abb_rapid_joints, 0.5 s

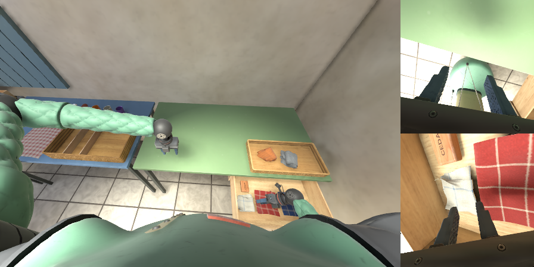R joints -35 35 3 106 71 -67 -5, 312 -391 706, 3 60 -80, -5 -80 -60, 28. L joints 80 50 -112 130 64 -72 85, 511 168 1002, 0 0 -100, -1 -100 0, 58. Torso joints 913. Base. Head 0 52. Camera 133 -1 1665, 61 0 -79, 0 -100 0
T_ROB_R: MoveAbsJ [-35.0,34.7,2.7,105.6,71.4,-67.4,-4.6], vmax, fine, tool0;
T_ROB_R: g_MoveTo 28.2;
T_ROB_L: MoveAbsJ [79.5,50.0,-112.2,130.1,63.9,-72.1,85.3], vmax, fine, tool0;
T_ROB_L: g_MoveTo 58.1;
Set_torso [913.4];
Set_base [0.0,0.0,0.0];
Set_head [0.0,52.1];

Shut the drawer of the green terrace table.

T_ROB_R: MoveAbsJ [-36.6,36.3,3.9,108.8,68.7,-67.7,-1.2], vmax, fine, tool0;
Set_base [0.0,-0.1,0.0];
Set_head [0.2,52.0];
